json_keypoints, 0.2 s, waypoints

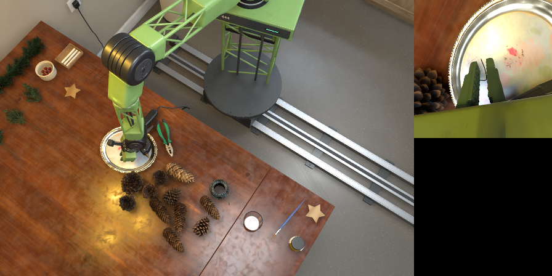R 832 -328 19, 24 -37 -90, -85 -52 -1, 13. Base. Camera 1195 261 1722, -32 -14 -94, -35 94 -3
{"arm": {"points": [803.5, -282.8, 126.9, 846.2, -318.9, 19.4, 817.6, -336.3, 19.1]}, "base": [0.0, 0.0, 0.000]}

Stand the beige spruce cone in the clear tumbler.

{"arm": {"points": [805.2, -283.9, 166.6, 851.9, -315.0, 58.2, 812.9, -336.4, 56.7]}, "base": [0.1, 0.0, 0.000]}
